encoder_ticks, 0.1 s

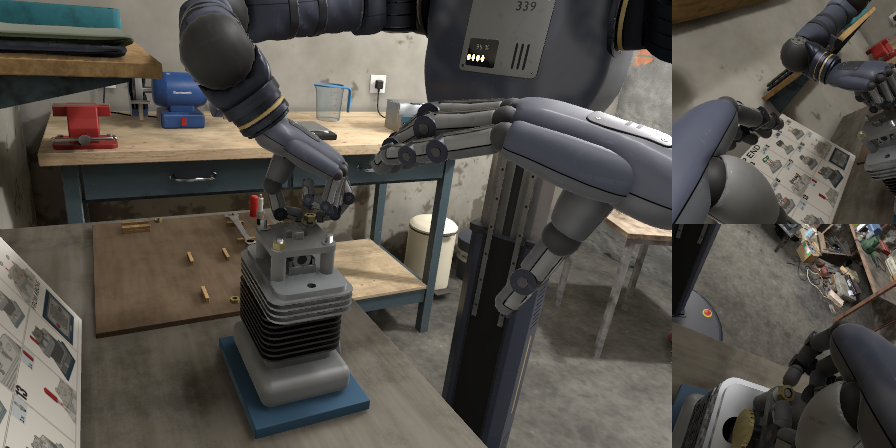R joints 80 26 -90 82 119 -82 -90, 469 -51 1056, 0 1 -100, -78 62 0, 5, tips 18 33 105, 18 63 107, 7 44 68, -10 40 61, -22 39 55. L joints 52 36 -27 64 120 -87 -73, 594 196 1166, 3 -64 -76, -4 76 -65, 96, tips 15 12 123, 21 -106 124, 4 -107 125, -13 -107 121, -28 -103 103. Torso joints 834. Base. Camera 895 335 1286, -72 -58 -36, -65 76 7
2962,2343,1024,2978,3405,1109,1028,5,18,33,105,18,63,107,7,44,68,-10,40,61,-22,39,55,2637,2454,1746,2776,3415,1060,1212,96,15,12,123,21,-106,124,4,-107,125,-13,-107,121,-28,-103,103,834,0,0,2048

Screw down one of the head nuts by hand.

2976,2258,1004,2895,3399,960,819,5,18,33,105,18,61,106,7,44,71,-10,40,64,-21,39,57,2636,2453,1746,2777,3415,1060,1212,96,16,12,123,21,-106,124,4,-106,125,-13,-107,122,-28,-105,103,834,0,0,2048
